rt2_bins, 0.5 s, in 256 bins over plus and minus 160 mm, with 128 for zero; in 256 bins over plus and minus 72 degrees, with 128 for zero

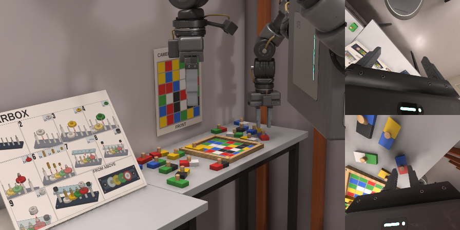R 97 -720 53, 1 1 -100, -99 -10 -1, 28. L 382 64 330, 0 0 -100, 0 100 0, 110. Base. Camera 415 1119 539, 1 -97 -23, -100 0 -3

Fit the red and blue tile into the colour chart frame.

0 129 129 113 128 128 128 191 128 128 128 128 128 128 0 128 128 128
